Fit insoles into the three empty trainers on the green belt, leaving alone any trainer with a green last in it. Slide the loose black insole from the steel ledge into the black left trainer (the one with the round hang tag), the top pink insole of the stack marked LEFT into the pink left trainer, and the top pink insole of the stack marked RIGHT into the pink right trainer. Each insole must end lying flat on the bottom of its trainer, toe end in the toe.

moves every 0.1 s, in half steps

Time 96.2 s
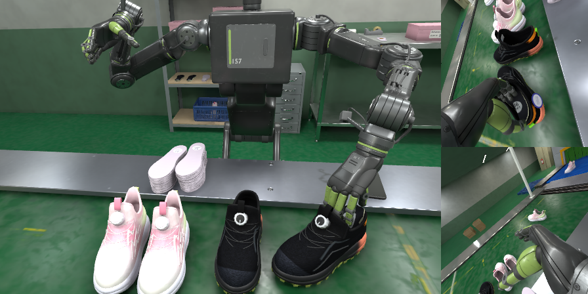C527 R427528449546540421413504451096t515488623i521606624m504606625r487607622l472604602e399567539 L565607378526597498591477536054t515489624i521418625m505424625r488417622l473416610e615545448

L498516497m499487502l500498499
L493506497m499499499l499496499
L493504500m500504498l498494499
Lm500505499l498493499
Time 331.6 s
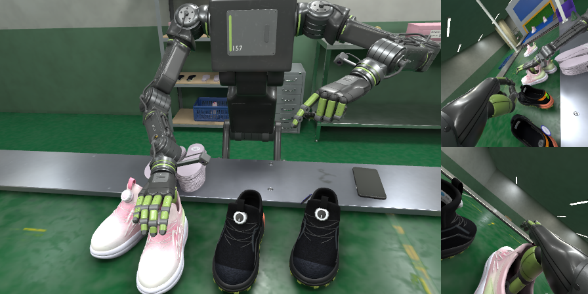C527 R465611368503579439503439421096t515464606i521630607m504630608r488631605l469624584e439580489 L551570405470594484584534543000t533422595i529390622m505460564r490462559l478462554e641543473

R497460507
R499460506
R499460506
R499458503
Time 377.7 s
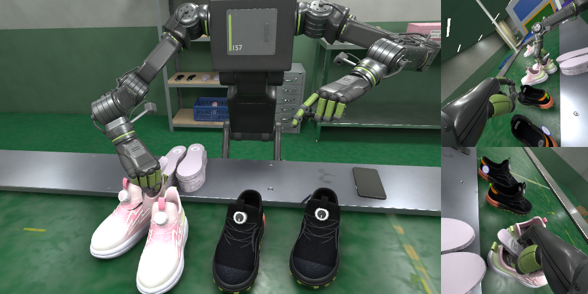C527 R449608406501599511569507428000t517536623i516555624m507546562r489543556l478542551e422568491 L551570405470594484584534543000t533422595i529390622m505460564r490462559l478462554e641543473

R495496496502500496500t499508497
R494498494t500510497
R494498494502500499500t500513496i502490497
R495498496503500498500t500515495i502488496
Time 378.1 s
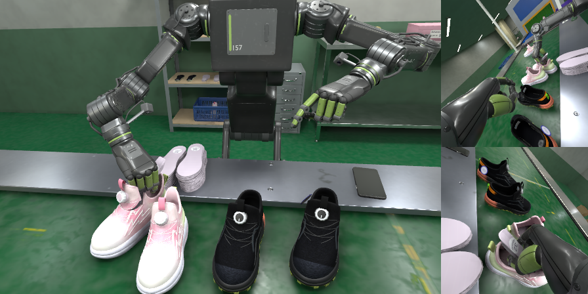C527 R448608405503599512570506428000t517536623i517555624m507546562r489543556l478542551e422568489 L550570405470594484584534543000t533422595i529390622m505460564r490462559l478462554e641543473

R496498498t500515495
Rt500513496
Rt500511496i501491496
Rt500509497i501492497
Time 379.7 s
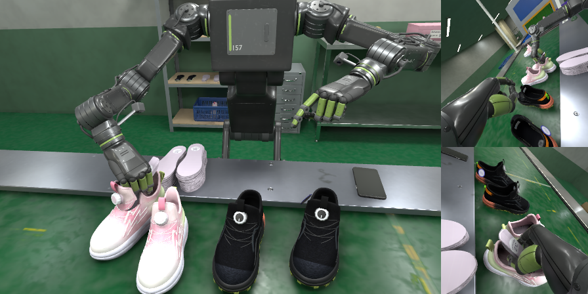C527 R446607402507598517570508429000t516537622i517554623m507546562r489543556l478542551e424564484 L550570405470594484584534543000t533422595i529390622m505460564r490462559l478462554e641543473

Rt500506499i501495499
Rt500497501i500502501
Rt500495500i499504500
Rt500497500i499504500
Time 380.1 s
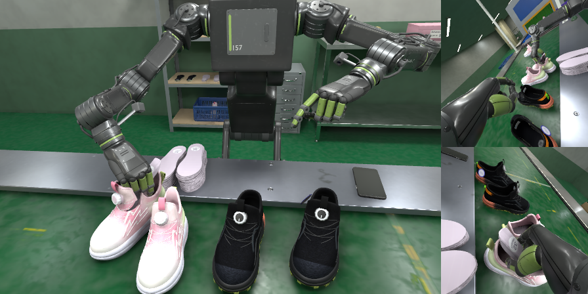C527 R446607402507598517570508429011t517527624i516561625m507546563r489543556l478542551e424564484 L551570405470594484584534543000t533422595i529390622m505460564r490462559l478462554e641543473

Rt499497499i499507499m500499503r500499502l500499502
Rt499495500i500509500m500499505r501497504l501497504
Rt498493500i500511500m499498510r500498506l501498507
R498500501t497492501i499511502m499499507r500499504
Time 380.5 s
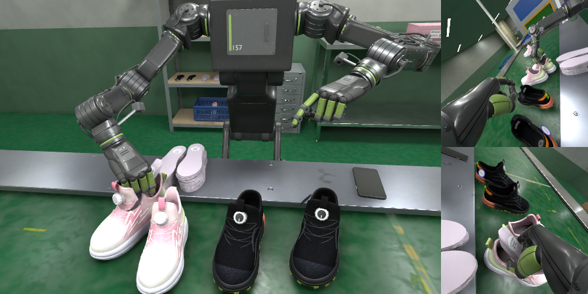C527 R446607402507598517570508429015t517525623i516567624m506543570r490540561l479539556e424564484 L551570405470594484584534543000t533422595i529390622m505460564r490462559l478462554e641543473

Rt497492501i499510502m499498508l500499505
Rt498498501i499506502m500500504r500500504l500500504
Rt501509499i500494499m500501501r500500503l500500501
Rt502517497i501487497m500500497r500500499l501501498
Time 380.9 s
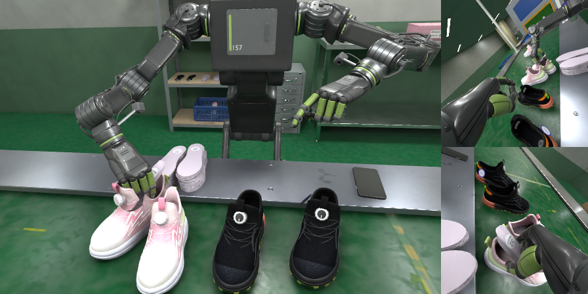C527 R446607402507598517570507429020t515522624i516571625m506543575r490540565l478539560e424564484 L551570405470594484584534543000t533422595i529390622m505460564r490462559l478462554e641543473

Rt502519496i502484496
Rt501514497i501487497m500500497r500500497l501501497
Rt500512497i501491498m500500497r500500497l501500497
Ri500491498m500500497
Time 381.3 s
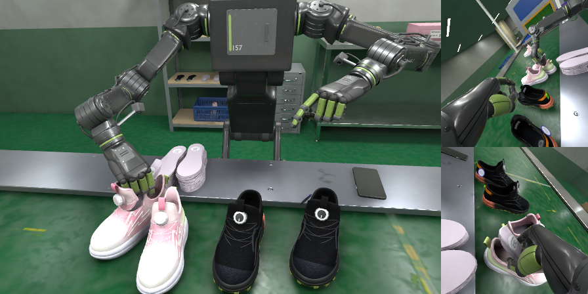C527 R446607402507598517570508429009t515530623i516565624m506543570r490540561l479539556e424564484 L550570405470594484584534543000t533422595i529390622m505460564r490462559l478462554e641543473

Rt500509498i500493499m500500497r500500497l500500498
R502496503t500505499i500497500m500500497r500501497l500500498
R503494505t500502500i500498500m500500497l500500498
R504492507t500501500i500499500m500501498l500501499
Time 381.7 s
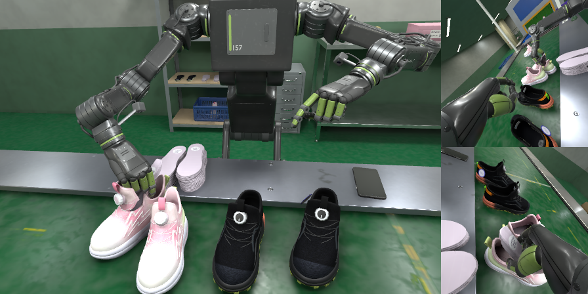C527 R447607403507598517570508429013t515528624i515568625m506543566r490541558l479539553e424565484 L550570405470594484584534543000t533422595i529390622m505460564r490462559l478462554e641543473

R505492508t500501500i500499500r500501501
R505490508t500501500i500499500r500500501
R505492508498500501500i500499500m500499501r500499500l500499500
R506492506t500499500i500501500r500499499
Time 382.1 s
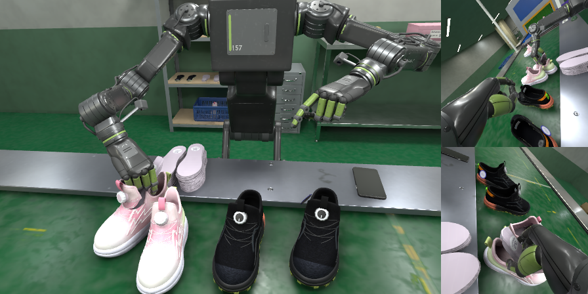C527 R448606404506598517570508429015t514526624i515569625m506543566r490541558l478540553e423565485 L550570405470594484584534543000t533422595i529390622m505460564r490462559l478462554e641543473

R506492506t500497500i500503500
R506492506t501488500i500510500m500500502r500500502l501500502
R504494507498500501500t501486500i500511500m500500505r500500504l501500504
R503494505t501490500m500501506
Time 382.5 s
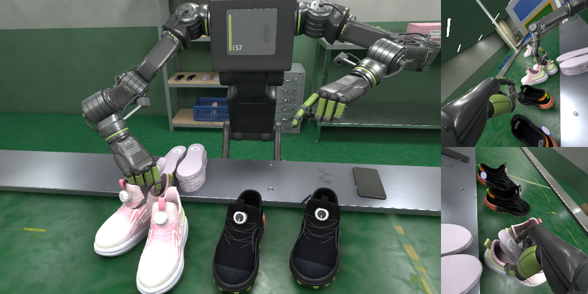C527 R449605405506599516570507429031t515515624i515579625m506543570r490540561l479539556e423566486 L551570405470594484584534543000t533422595i529390622m505460564r490462559l478462554e641543473

Rm500501505l500500504
Rr500500502l500500504
Rr500500502l500500505
Rm500500501r500500502l500501505
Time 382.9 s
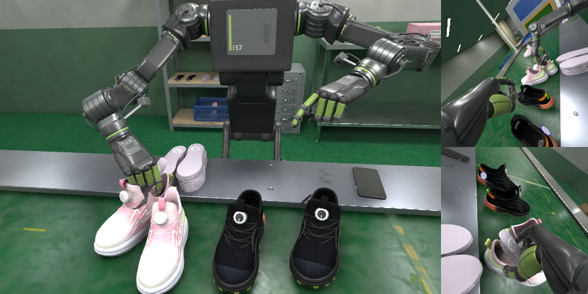C527 R449604405506599516570507429035t515513624i515581625m506544573r490540564l479539560e423566487 L551570405470594484584534543000t533422595i529390622m505460564r490462559l478462554e641543473

Rr500500502
Rr500500502
hold
Rl501500500
R501494502497500499500l501500499
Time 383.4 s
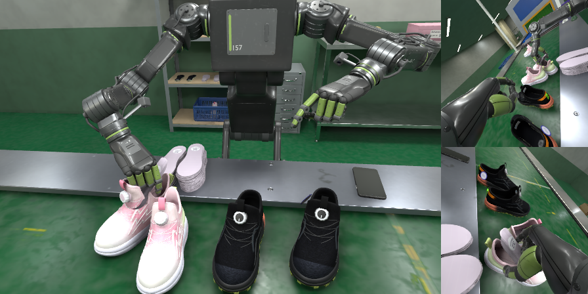C527 R449604405506599516570507429035t515513624i515581625m506544574r490540566l479540563e423566487 L550570405470594484584534543000t533422595i529390622m505460564r490462559l478462554e641543473

R506484501494500499500
R508478502494502499500l500500499
R507476503496502500500l500500499
R506476506494500502500l500500498
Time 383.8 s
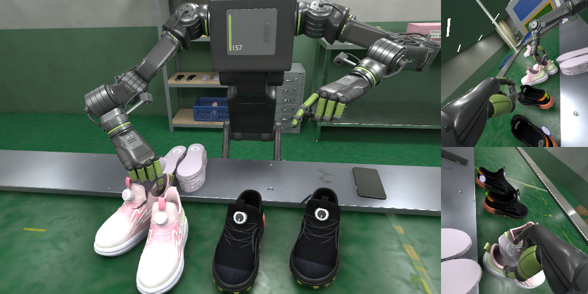C527 R450601405506599512569504428035t515513624i515581625m506544574r490540566l479540562e422566488 L550570405470594484584534543000t533422595i529390622m505460564r490462559l478462554e641543473

R507472507492496503500
R508472509492494503500
R508472509492494503500l500499499
R508474509492496503500
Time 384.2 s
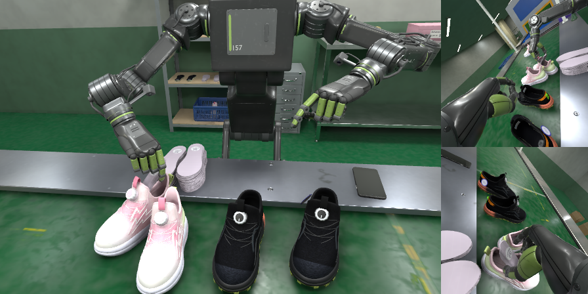C527 R452595406504600506572502430035t515513624i515581625m506544574r490540566l479539560e420566490 L550570405470594484584534543000t533422595i529390622m505460564r490462559l478462554e641543473

R506474510492496503500t500501500i500499500
R509472511493496504500t500512500i500488500
R514474515494498506500
R516474518494498506500t500511500i500488500
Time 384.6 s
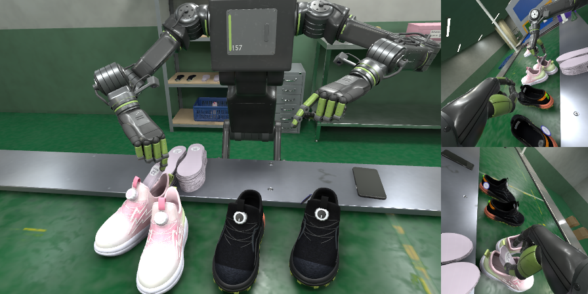C527 R454590408500600501573500432022t515521624i515572625m506544574r490540566l479539559e418565491 L550570405470594484584534543000t533422595i529390622m505460564r490462559l478462554e641543473

R516476518493500504500t500510500i501489500
R516476518493500504500t500509500i500493500
R516476518494500506500t500503500i500495500
R517482520494500506500t500503500i500497500
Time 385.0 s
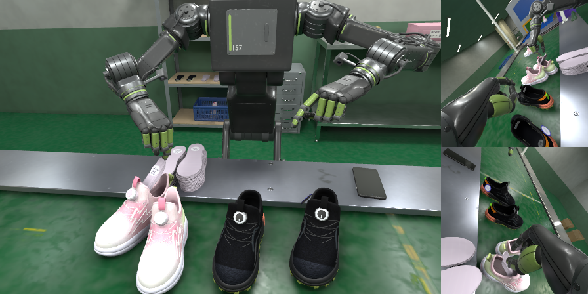C527 R458585411496600496573500432007t515531624i516562625m506544574r490540566l479539559e417565493 L550570405470594484584534543000t533422595i529390622m505460564r490462559l478462554e641543473

R517492520493500507500t500503499i500496499
R518500522493500507500t501512496i502488496m500500498r500500498l500501498
R519502523494500506500t500504499i500496499m500500499r499500500l500501500
R513500518495500503500t500509498i501492498m500500498r500500498l500501498
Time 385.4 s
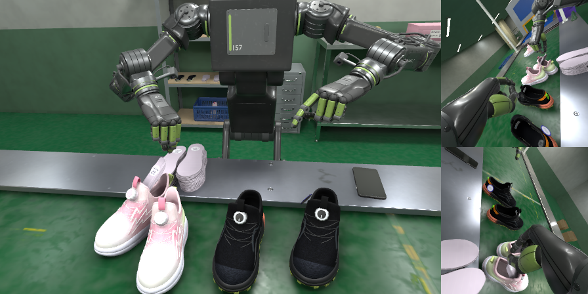C527 R461585415491599491573500432000t516538622i517553623m506544573r490540565l479539558e416566496 L551570405470594484584534543000t533422595i529390622m505460564r490462559l478462554e641543473

Rt501512496i502489496m500500497r500500497l500500497
Rt500498501i500502501m500500501r500500501l500499501
Rt499493502i498509502l500500502
Rr500500502l501499502
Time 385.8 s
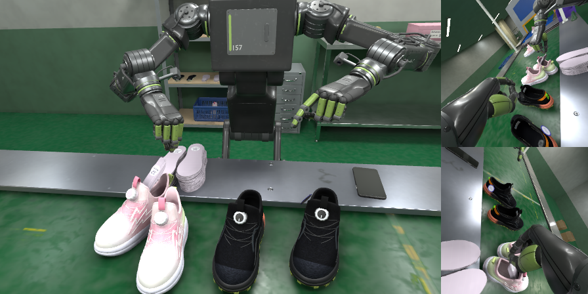C527 R462585416490599489573500432000t515538623i517555624m506544573r490540565l478539559e415567497 L550570405470594484584534543000t533422595i529390622m505460564r490462559l478462554e641543473

Rm500500501r500500501l500500501
Ri500502501
R498500501
R496506498
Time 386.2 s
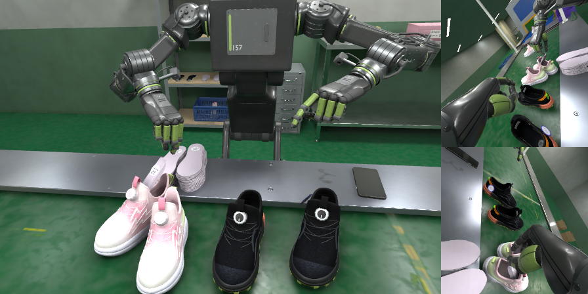C527 R462585416490599489573500432003t515534624i516561626m506544574r490540566l478539560e415567497 L550570405470594484584534543000t533422595i529390622m505460564r490462559l478462554e641543473

R494510494
R492510495
R493508497
hold
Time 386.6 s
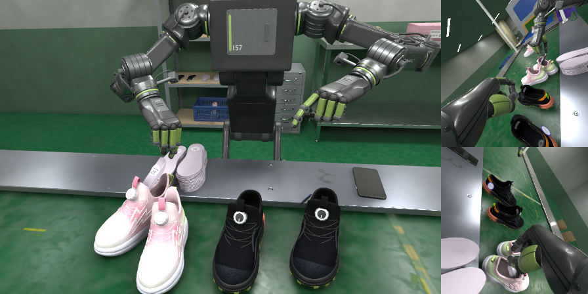C527 R461587414490599490573500432003t515534624i516561626m506544574r490540566l478539560e416567497 L550570405470594484584534543000t533422595i529390622m505460564r490462559l478462554e641543473

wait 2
R498500501
R496502498
R495504496
R496504498
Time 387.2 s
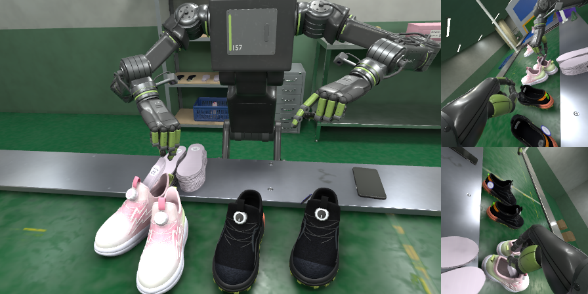C527 R460588414490599490573500432003t515534624i516561626m506544574r490540566l478539560e416567497 L551570405470594484584534543000t533422595i529390622m505460564r490462559l478462554e641543473

R494504499
R493504497
R493506497
R493506497
